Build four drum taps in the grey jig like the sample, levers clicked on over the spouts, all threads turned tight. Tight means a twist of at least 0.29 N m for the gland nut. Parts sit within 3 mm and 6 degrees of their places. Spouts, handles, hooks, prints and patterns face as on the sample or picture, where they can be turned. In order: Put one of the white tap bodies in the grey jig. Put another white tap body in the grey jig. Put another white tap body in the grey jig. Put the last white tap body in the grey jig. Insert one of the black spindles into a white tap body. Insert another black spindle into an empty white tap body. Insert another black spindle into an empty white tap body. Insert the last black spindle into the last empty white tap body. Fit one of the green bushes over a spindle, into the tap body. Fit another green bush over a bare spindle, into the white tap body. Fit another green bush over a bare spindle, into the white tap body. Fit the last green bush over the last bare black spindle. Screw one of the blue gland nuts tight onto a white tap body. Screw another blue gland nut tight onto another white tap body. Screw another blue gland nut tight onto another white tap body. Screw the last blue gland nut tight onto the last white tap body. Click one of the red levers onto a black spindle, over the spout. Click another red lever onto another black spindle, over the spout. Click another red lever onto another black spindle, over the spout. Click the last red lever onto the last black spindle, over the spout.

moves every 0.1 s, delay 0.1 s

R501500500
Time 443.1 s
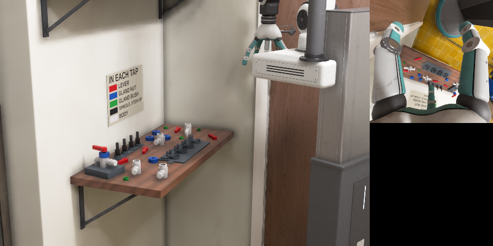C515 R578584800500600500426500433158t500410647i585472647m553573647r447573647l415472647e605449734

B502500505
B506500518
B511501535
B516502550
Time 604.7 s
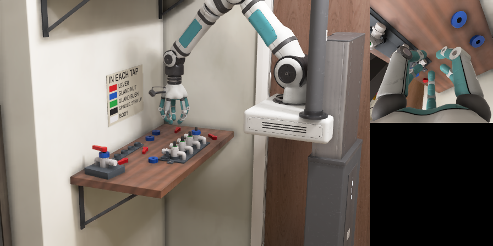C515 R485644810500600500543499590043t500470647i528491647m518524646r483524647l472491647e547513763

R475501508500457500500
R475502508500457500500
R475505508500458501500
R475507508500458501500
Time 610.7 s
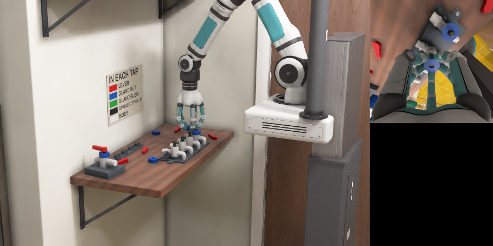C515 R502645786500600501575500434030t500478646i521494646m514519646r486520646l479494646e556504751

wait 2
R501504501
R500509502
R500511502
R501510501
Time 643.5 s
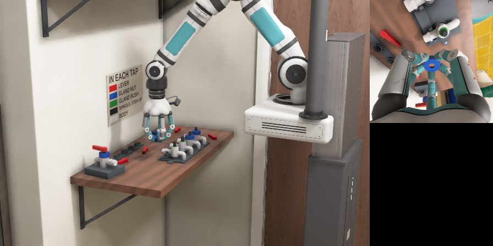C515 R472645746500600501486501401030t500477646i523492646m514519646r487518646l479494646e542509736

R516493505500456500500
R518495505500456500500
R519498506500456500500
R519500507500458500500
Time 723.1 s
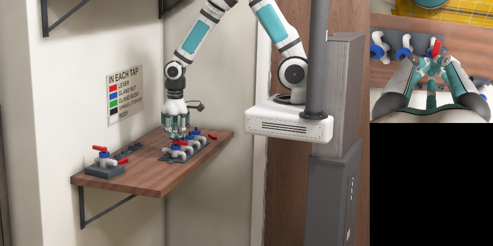C515 R488647751500600501406500467003t500490644i508497644m504507643r494509645l492498644e550504738

R501497500t500498501i503500501l499501500
R501497500t500499500r500498499l499501500
R501497500i500501499r501497498
Rl501502499
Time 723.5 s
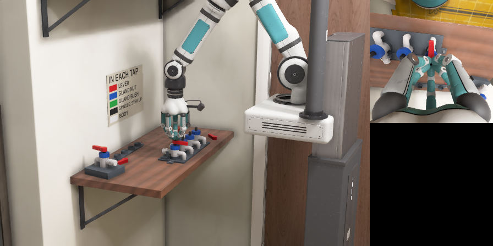C515 R488646751500600501406500467008t500487645i512496645m505508645r491510646l490497645e551504738

Rm498499499
Rt500501499i498501499m498498498r502496498l503502498
Rt500507496i490504494m493491493r507489493l511504493
Rt500509495i488505493m492490492r509487491l513505492
Rt500502499i497502498m498498498r503496497l503502498
Rt500499501i501501501m500501500r501498499l499501500
R502499500
R503500499i500501500
R502501499500501500500
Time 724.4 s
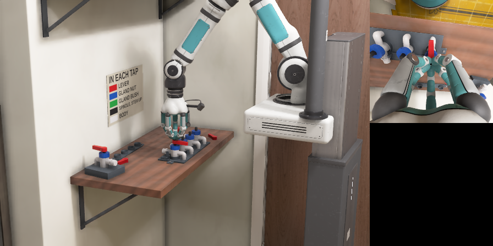C515 R488646751500600501406500467008t500487645i511496645m504508645r491510646l490497645e551504738

R502501500
R501501501
R501502501t500504498i495502497m497495497r504494496l505503497
R501501500500503500500t500510493i485505490m491488490r510486489l514506490
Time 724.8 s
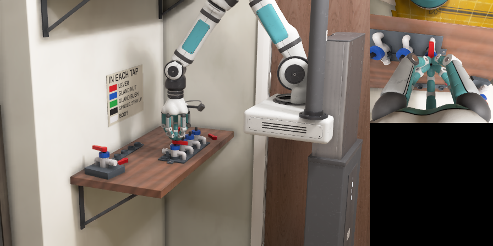C515 R488646751500600501405501468008t500487645i511496645m504508645r491510646l490497645e550504738

R502500500500506500500t500511493i484506489m490486489r511484488l516507489
R502500500500507500500t500504497i494503496m496495496r505492495l506503496
R501500500500507500500t500498501i502500501m500501501r500499500l498501501
R501500500500505500500t500498501
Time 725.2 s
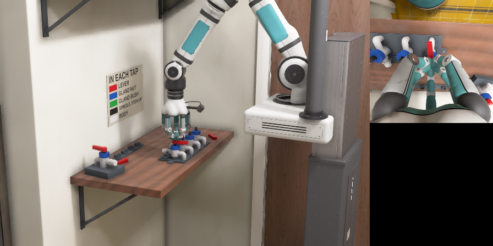C515 R488647751500600501403501474003t500489644i509497644m503506643r492509645l492497643e550504738

Ri501501500r500498499
Rt500507496i490504494m494492494r507490493l509505494
Rt500515491i479508485m488483485r513481484l519508485
Rt500518488i476509481m486480481r516478480l523509481
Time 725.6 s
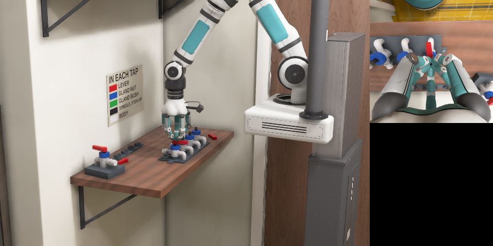C515 R488647751500600501402501479006t500487645i511496644m504507644r492509645l491497644e550504738

R502500501500501500500t500516490i478508483m487482483l522508483
R502500501500503501500i478508483r516480482
R501500500500504501500
R501500500500504500500
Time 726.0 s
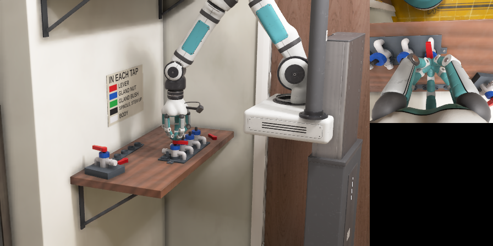C515 R488647751500600501402500481002t500490643i508497643m502505643r493508644l493498643e550504738

R501500500500504500500m488482483
R501499500500504500500
Rt500510494i486506490m491488490r511485489l514506490
Rt500503498i494503496m495495496r505492495l505504496
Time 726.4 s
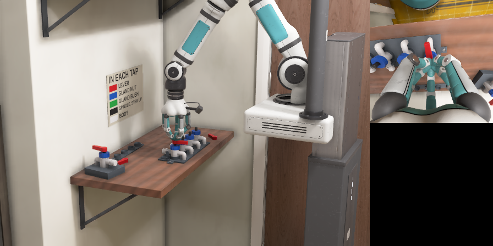C515 R488647751500600501401500487002t500490644i508497643m502505643r493508644l493498643e550504738

R502500501t500497501i503500501m500502501r500499500l497501501
Rt500501499i498502498m498498498r503495497l502502499
R501500501t500510494i486505490m491489490r510486489l513506491
R501497500t500518489i476509482m486481482r516478481l523509482
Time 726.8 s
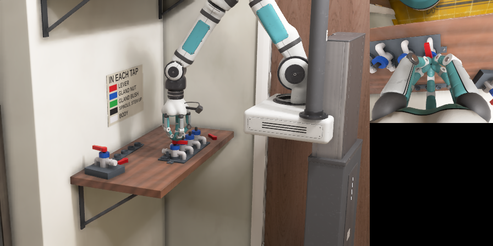C515 R488647751500600501401500487006t500487645i511496644m504507644r492509645l491497644e550504738

R501494500
Rr516479481
Ri479507484m488483484l521507484
Rm489483484r516480482
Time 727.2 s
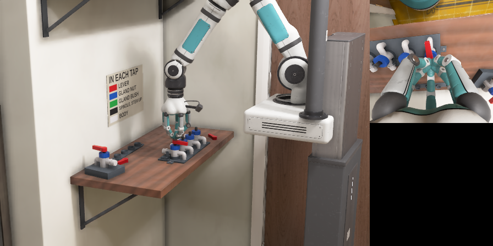C515 R488646751500600501401500487002t500490644i508497643m502505643r492508645l493498643e551503737

Rt500515491i479507485m490484485l521507485
Rt500514491i480507486m490484486r515481483l520506485
R502497501t500506495i489504492m494492492r510489490l510504492
R501496501500498500500t500491500i507498499m505507500r499504498l491498500
R501496501500495500500t500480502i520494503m512518504r491515502l478495503
R500498501500493500500t500481503i521494503m513518504r490515502l477494504
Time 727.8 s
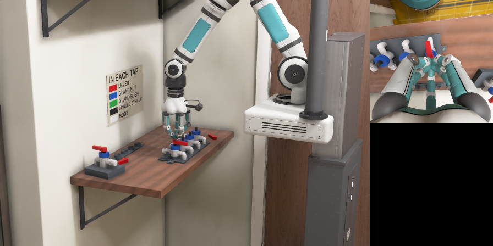C515 R488645751500600501401500486005t500488644i510496643m503506642r492509645l492497643e552503737

R500499502499492500500l483495504
R500499502499492500500i507498501
R500499501500494500500
R501500501m501501500l500499500
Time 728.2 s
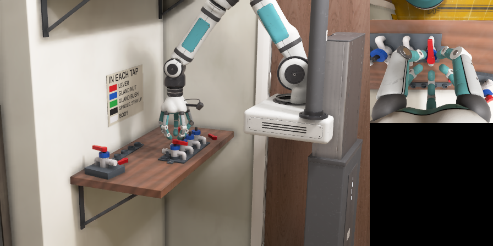C515 R488645751500600500403500475043t500469647i529491646m516523646r483524646l471492647e551503738

R501503500500499500500m501500500
R501505500m501500500
R501507500t500501500i499500500m501500500
R501509501
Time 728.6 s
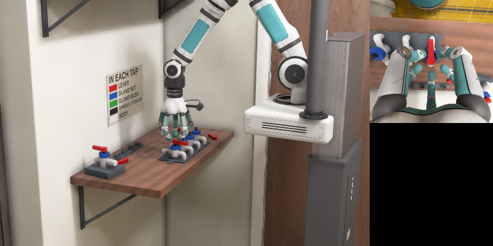C515 R488646751500600500404501472044t500469647i530491646m517524646r482524647l471491647e550504738

R501508501
R501505501
hold
hold
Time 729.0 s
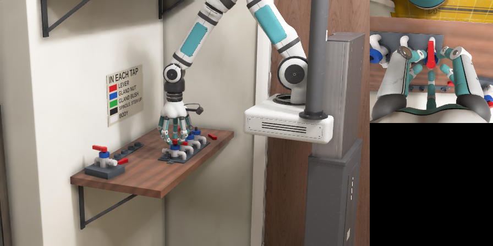C515 R488649751500600500404501472044t500470647i529491646m517524646r482524647l471491647e548505738

R502499500
hold
Rt500502500m499499500r501499500l502500500
Rt500505500i496501501m497496500r503496500l506501500
R501500500t500505500
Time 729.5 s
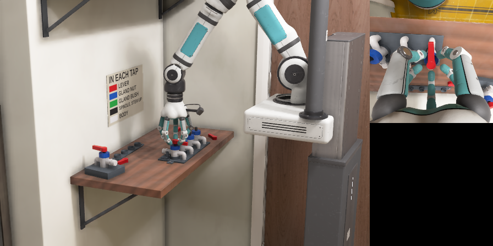C515 R488650751500600500404500472044t500470647i529491646m517524646r482524647l471491647e548505738

Rt500505500i496501500m497496500r503496500l506502500
Rt500505500i494502500m497496500r503496500l506502500
R501499501t500505500i494502500m497496500r503496500l506502500
Rt500503500m497496500r503496500l506502500
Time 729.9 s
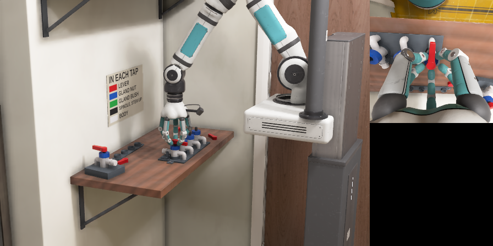C515 R488650751500600500404500472032t500476647i525492647m514520647r486520647l478492647e547506738

Rt500499500i500500499m497496500r503496500l506502499
Rm497496500r503496500l506502500
Rm497495500r501499500l506502500
Rl501501499
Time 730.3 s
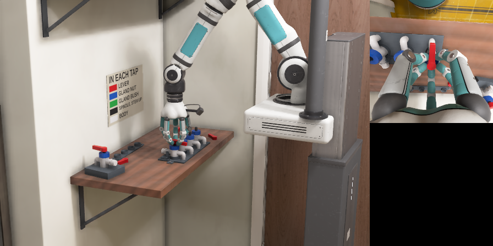C515 R488650751500600500404500472025t500477647i524493647m511515647r489516647l483494647e548506739

R501499500500502500500t500504498i495501498m498497497r503496497l505502496
R501499500500504500500t500507497i490502496m495493495r506492495l509504494
R501500500500505500500t500509496i488503495m493491493r507490494l512505493
R502499500500505501500t500506497i491502496m494493495r505493496l509504495
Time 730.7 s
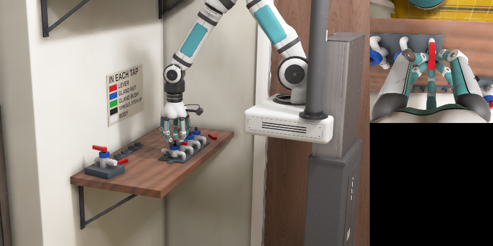C515 R488650751501600500403501475022t500478646i523493646m510514646r490515646l485494647e547506738

hold
R501499501t500505498m494494496
hold
Ri492501497
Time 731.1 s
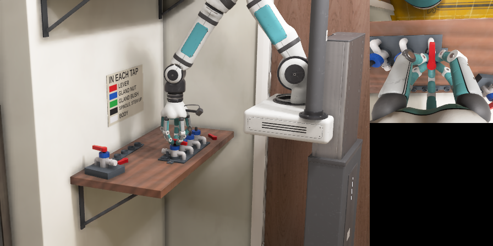C515 R488650751500600500402500479021t500479646i522494646m510513646r490514646l485494647e548505738

hold
hold
R502499500500499500500
hold
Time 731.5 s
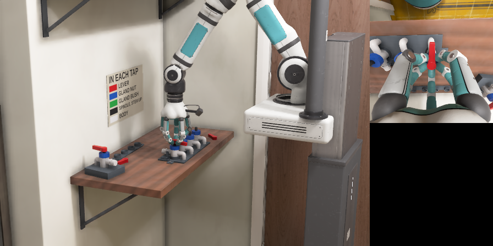C515 R488650751500600500402500479021t500479646i522494646m510513646r490514646l485494647e548506739

R501499500500498500500
R501499501500498500500
hold
hold
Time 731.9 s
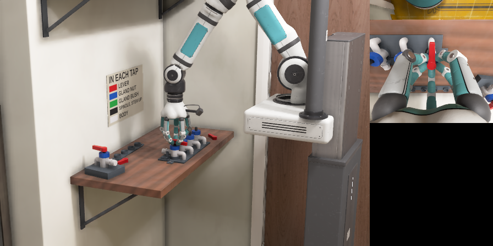C515 R488650751500600500403500477021t500479646i522494646m510513646r490514646l485494647e548506738

R501499500
hold
Rt500505498i494501497m495496497r503495497l506504497
Rt500502499i498500499m498499499r501498499l502501499
R501500500t500499500i501500500m501500500r500501500l499500500
Rm501500500
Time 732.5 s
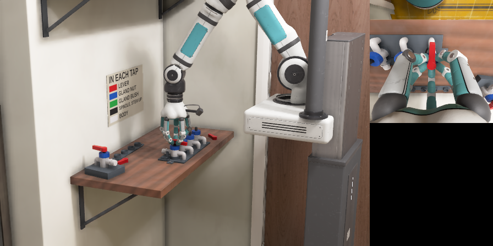C515 R488650751500600500403500477022t500479646i522494646m510514646r490515646l485494647e548506738

Rt500499500i501499500m501501500r500501500
Rt500499500i501499500r499501500l499500500
Rt500497500i503498500m501503500r498502500l497499500
R502498501t500492500i507497500m505507500r495507500l491497500
